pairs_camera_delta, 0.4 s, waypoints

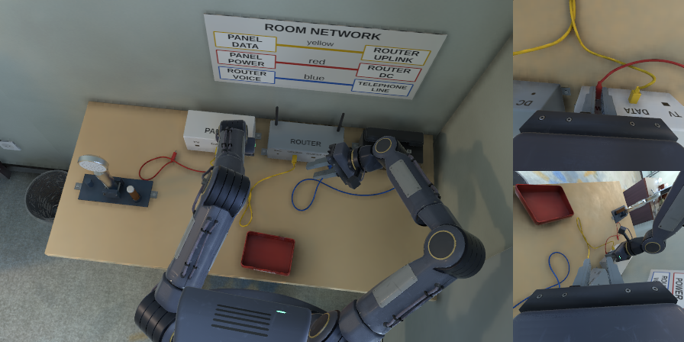R 159 -1 1332, -77 19 61, -56 -67 -49, 29. L -57 -55 1560, 3 24 97, -99 -10 6, 10. Base. Camera 1471, -1 -39 -92

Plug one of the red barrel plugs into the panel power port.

R: position x=+0 y=-1 z=+1 rotation rx=+0.0 ry=+0.0 rz=-0.1 | L: position x=+0 y=-7 z=+3 rotation rx=+0.6 ry=-0.1 rz=+0.1 grip=-10 | base forward=+0 left=+0 turn_left=+0.0
